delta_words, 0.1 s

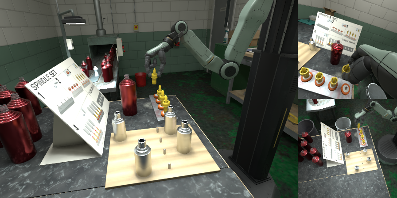R 17 229 816, -6 94 -34, -100 -7 -3, 13, tips 19 34 148, 21 77 150, 8 54 76, -13 52 68. Base. Camera 391, -2 41 91, 100 4 0

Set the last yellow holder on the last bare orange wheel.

R right 13 down 26 away 31 ccw 1 tipright 3 close 13t503523493i504478493m500500500r500500500 B500500500
